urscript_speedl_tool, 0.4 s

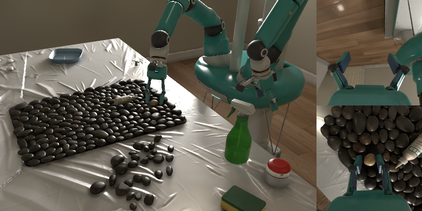R -4 631 1150, -8 88 -48, -99 0 17, 40. L 428 631 1142, 33 94 8, -23 0 97, 96. Camera 1404, 1 49 87, 100 -2 0

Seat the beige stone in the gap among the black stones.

speedl(in_tool([0.011, 0.001, -0.027, 0.00, 0.00, 0.00]), a=5) # right
rq_move(149) # right
speedl(in_tool([0.000, 0.000, 0.000, 0.00, 0.00, 0.00]), a=5) # left
rq_move(0) # left
